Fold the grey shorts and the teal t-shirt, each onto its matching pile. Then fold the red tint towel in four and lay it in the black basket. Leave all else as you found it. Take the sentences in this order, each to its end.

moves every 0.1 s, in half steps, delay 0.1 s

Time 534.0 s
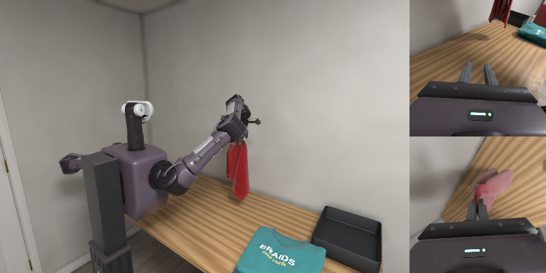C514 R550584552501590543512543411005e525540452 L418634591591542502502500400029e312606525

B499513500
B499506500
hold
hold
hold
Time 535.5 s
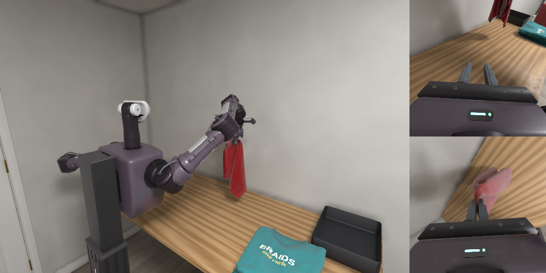C514 R545584556500590543512543411005e520540456 L414634595591542502502500400029e308606528

hold
hold
hold
hold
hold
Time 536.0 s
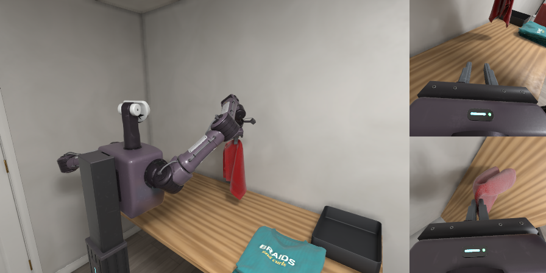C514 R545584556500590543512543411005e520540456 L414634595591542502502500400029e308606528

hold
hold
hold
hold
hold
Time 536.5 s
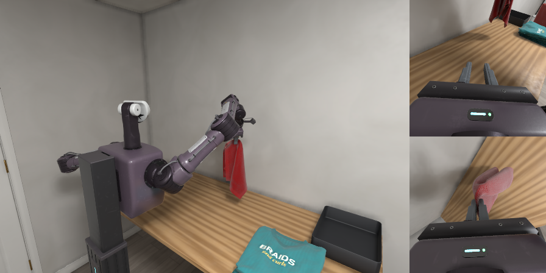C514 R545584556500590543512543411005e520540456 L414634595591542502502500400029e308606528

hold
hold
hold
hold
hold
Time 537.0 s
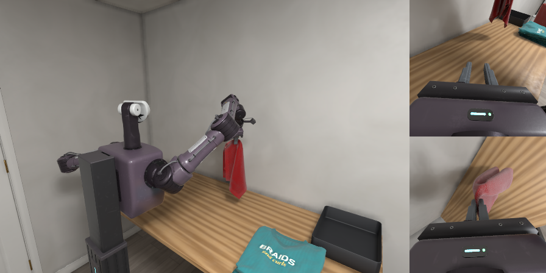C514 R545584556500590543512543411005e520540456 L414634595591542502502500400029e308606528

hold
hold
hold
hold
hold
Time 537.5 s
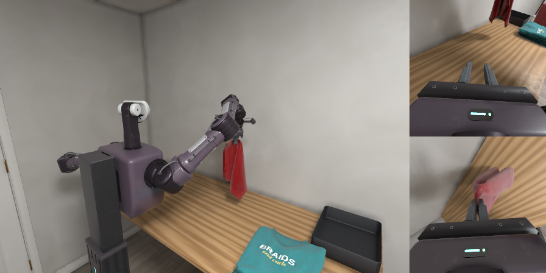C514 R545584556500590543512543411005e520540456 L414634595591542502502500400029e308606528

hold
hold
hold
hold
hold
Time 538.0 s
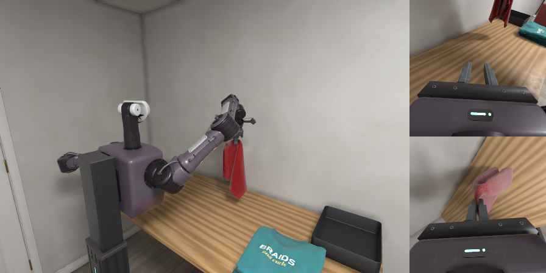C514 R545584556500590543512543411005e520540456 L414634595591542502502500400029e308606528

hold
hold
hold
hold
hold
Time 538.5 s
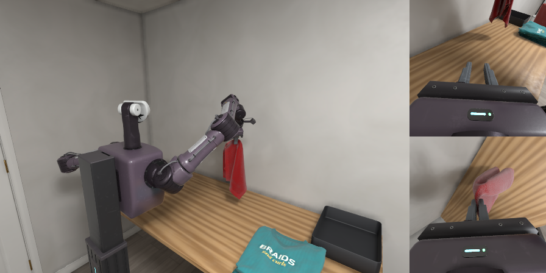C514 R545584556500590543512543411005e520540456 L414634595591542502502500400029e308606528

hold
hold
hold
hold
hold
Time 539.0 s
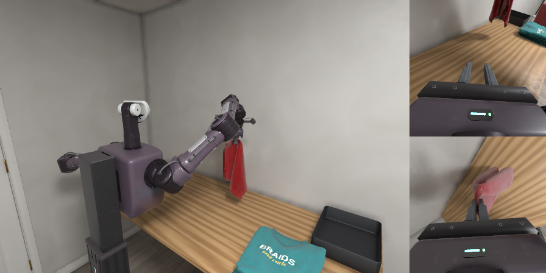C514 R545584556500590543512543411005e520540456 L414634595591542502502500400029e308606528

hold
hold
hold
hold
hold
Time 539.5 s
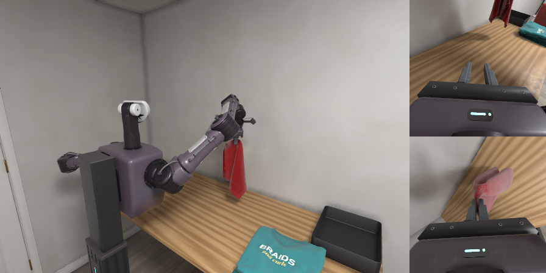C514 R545584556500590543512543411005e520540456 L414634595591542502502500400029e308606528

hold
hold
hold
hold
hold
hold
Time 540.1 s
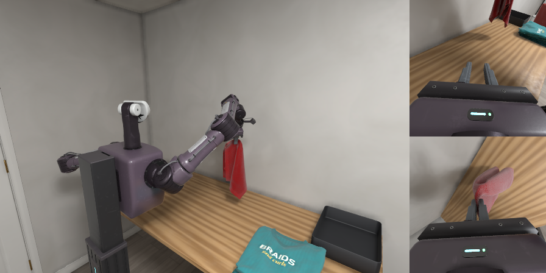C514 R545584556500590543512543411005e520540456 L414634595591542502502500400029e308606528

hold
hold
hold
hold
hold
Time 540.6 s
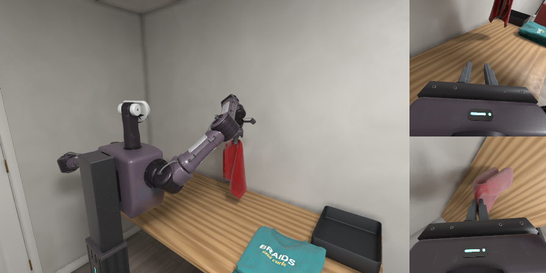C514 R545584556500590543512543411005e520540456 L414634595591542502502500400029e308606528

hold
hold
hold
hold
hold
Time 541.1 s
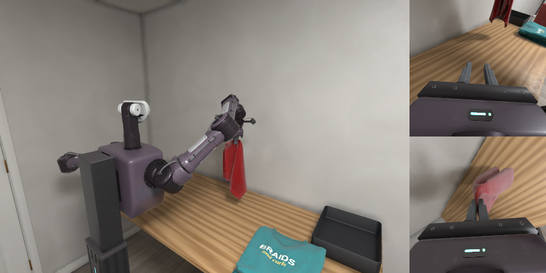C514 R545584556500590543512543411005e520540456 L414634595591542502502500400029e308606528

hold
hold
hold
hold
L518498491501502498500
L538500486499504497500
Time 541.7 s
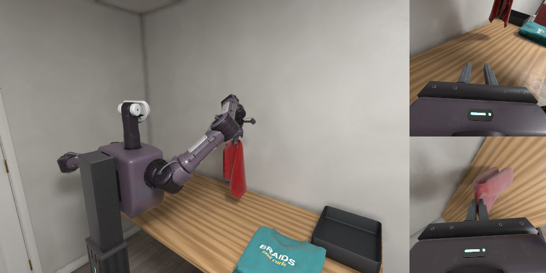C514 R545584556500590543512543411005e520540456 L414634594591542502502500400029e308606528

L561500481498506495500
L577500476499506493500e514502552
L584500475499506493500e519500561
L584498475499506493500e521490566
L583500472499506493500
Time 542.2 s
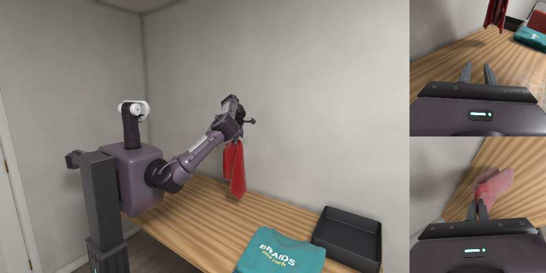C514 R545585556500590543512543411005e520540456 L434634590593537496496499400029e310606540

L581500471501508494500e531458581
L582500474501508494500e542440590
L582502474499506493500e555444592
L584500475499506493500
L584498475499508493500
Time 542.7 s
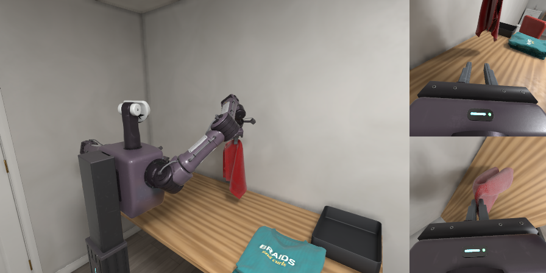C514 R545584556500590543512543411005e520540456 L457635583594531489489499401029e320594562

L583500472499508493500
L583500472499506493500
L582500474497506492500e590494561
L582500474500506491500
L582500474500506491500
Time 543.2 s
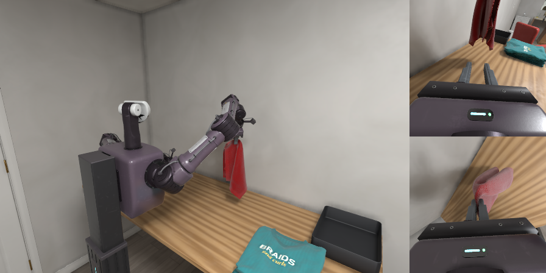C514 R545585556500590543512543411005e520540456 L481636577595525482481499402029e342588582

L582500474499508493500
L582500474499508493500
L582500474499506493500
L580500475499506493500
L577500476499506493500
